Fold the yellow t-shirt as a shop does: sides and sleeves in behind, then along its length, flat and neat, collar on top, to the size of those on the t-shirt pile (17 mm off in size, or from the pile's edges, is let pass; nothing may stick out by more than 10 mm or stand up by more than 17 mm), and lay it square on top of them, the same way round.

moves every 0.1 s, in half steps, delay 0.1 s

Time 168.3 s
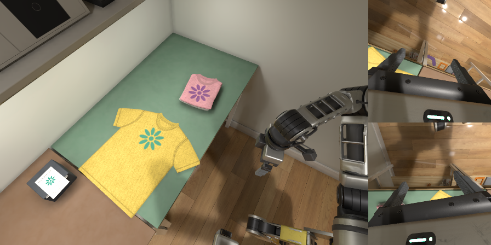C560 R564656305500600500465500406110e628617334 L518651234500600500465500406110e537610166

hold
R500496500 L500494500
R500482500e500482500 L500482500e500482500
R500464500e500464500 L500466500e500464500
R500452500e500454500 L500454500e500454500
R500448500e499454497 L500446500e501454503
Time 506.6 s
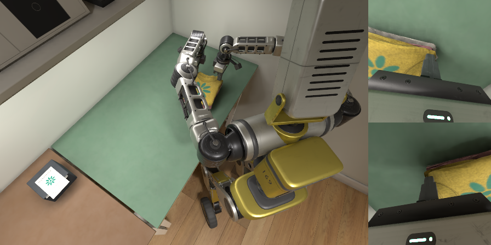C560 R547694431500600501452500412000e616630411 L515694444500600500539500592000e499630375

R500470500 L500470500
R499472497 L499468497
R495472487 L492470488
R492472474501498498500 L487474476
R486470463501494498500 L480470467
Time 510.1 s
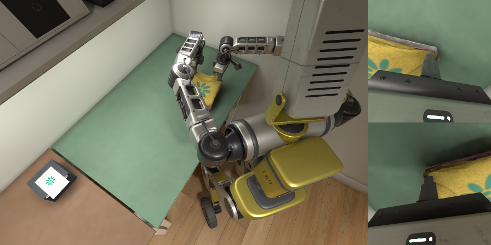C560 R547694430500600500452500412000e616630411 L513694444500600500539500592000e497630374

R505502502 L505502509
R505502502 L504502511
L502502510
R503502503 L503502508
hold
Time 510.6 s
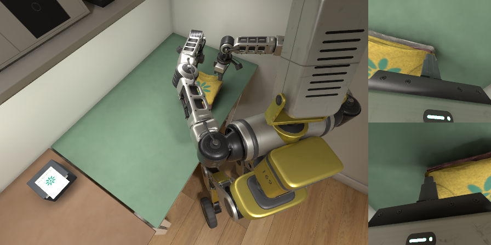C560 R547694431500600500452500412000e617630411 L514694446500600500539500592000e501631375

hold
hold
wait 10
R500490500 L499490502
R500476500 L499478502
R500470500 L499470502
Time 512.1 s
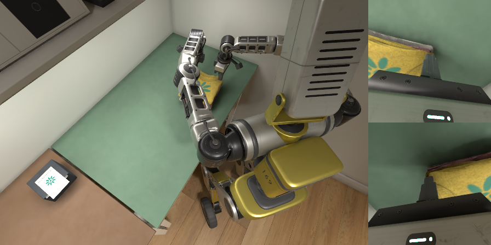C560 R548693431500600500452500412000e617630411 L514693446500600500539500592000e502631375

R499470497500500500510 L499468497500500500510
R495468487500498500507 L493468486500500500507
R491466472 L486466474500500500507
R488462459500496500505 L478462461
R486458454500496500508 L474456455500500500505e437454465
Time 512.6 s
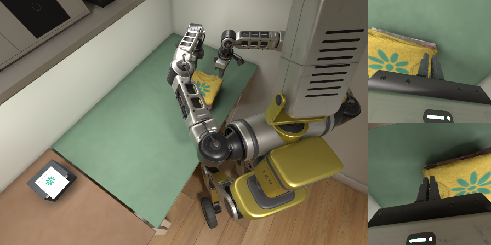C560 R546683426500600501453501411004e617625411 L511683441500600500539500592008e492623371

R484452449500496500500 L472452450
R483450446500496500505 L473450448500500500504
R483452446500496500500 L472452450
R486454449500496500503 L473454453498500499503
R487460457498496499500 L477460459
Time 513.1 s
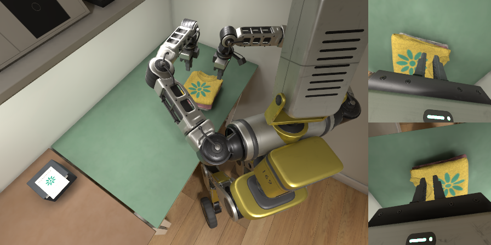C560 R542670412500600501457501410020e614617409 L504670428500600501539500592020e477613360

R489468466e488478492 L482468468
R494484480500498500500e492482494 L490482482
R499494493500498500500
L500500500500500500500
hold
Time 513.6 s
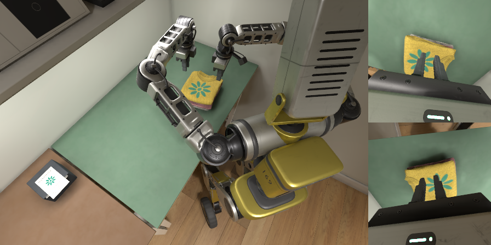C560 R540666407500600501458501409020e612614408 L501666423500600500539500592020e474610356

hold
R508496502500502500503 L494494484500502500503
R517490501500506500505 L487490466500506500505
R523484497500508500500 L483486450500510500500
R528482497500508500504 L483484446500512500504
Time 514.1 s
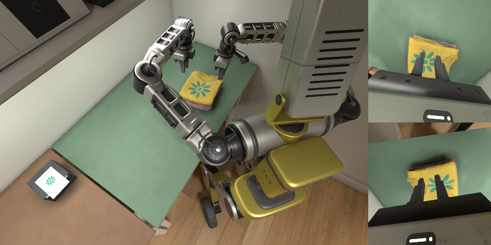C560 R543664407500600501456501410025e614614408 L499664418500600500541500591025e471609353

R529482498500510500500 L481480441500512500500
R532480497500510500504 L477480435498514499504
R537478497500510500500 L475480429498514499500
R538478498500512500505 L475478425500514500505
R538478498500512500500 L474476422500516500500
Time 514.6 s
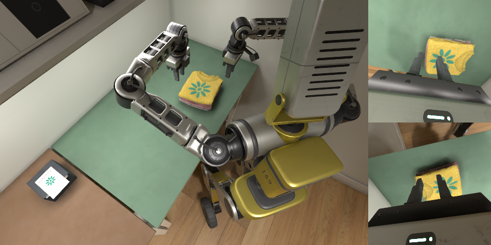C560 R553658406500600501447501415038e625610408 L493658399500600501553499585038e458608335

R538476498500512500504 L472476421498516499504
R540474499500512500500 L472476421498516499500
R541476497498514499505 L473476419500516500505e477508426
R541476497498514499500 L473476419499516502500
R541476497500512500504 L473476419497516501504
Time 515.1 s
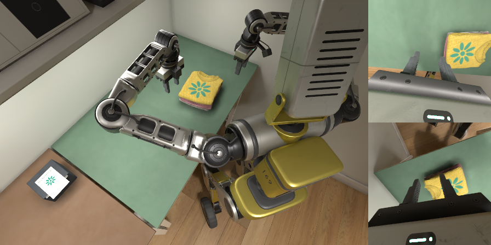C560 R564652406500600500437500422047e635608407 L485652377500600501566499575047e451611315

R538476498500512500500 L472476421498516499500
R537478497501512498504 L473478424498516499504
R536478499501510498500 L475480429500514500500
R534480498500510500503e532488488 L477480435500512500503
R531480499500510500500 L478480437497512501500
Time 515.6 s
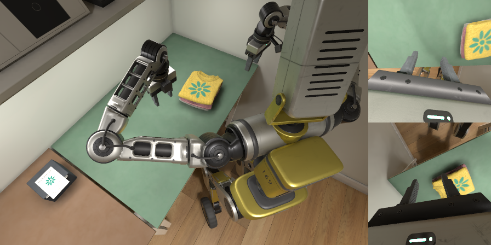C560 R574646405500600501429501429058e644606404 L478646357501600501575499566058e448619297

R528484497500508500500 L482482443497512501500e502518457
R522488499498506499500 L486488458500508500500e507504461
R516490499498506499500 L489490471500506500500e508494468
R512492499500504500500 L490492478498506499500e507492475
R509496500500502500503 L494496484498504499503e506494483
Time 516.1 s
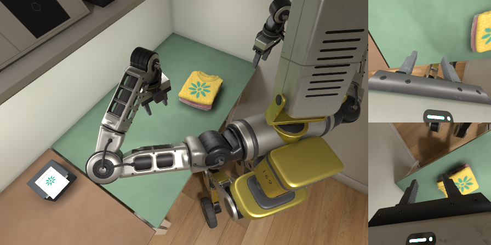C560 R579642404500600500425500434058e649605403 L474643347500600501580499560058e449621289

hold
hold
L500500500
hold
hold
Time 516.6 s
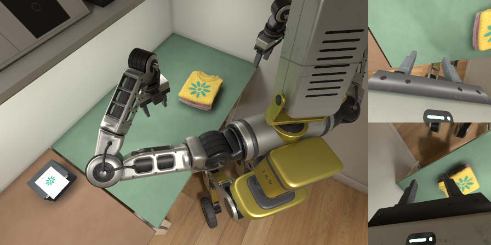C560 R580642404500600500425500434061e650605402 L474642346501600500581499559061e449620286

hold
hold
hold
hold
hold
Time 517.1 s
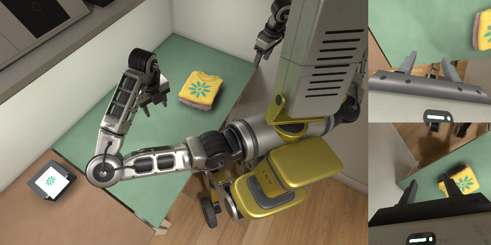C560 R580642404500600500425500434061e650605402 L474642346501600500581500559061e449620286

done
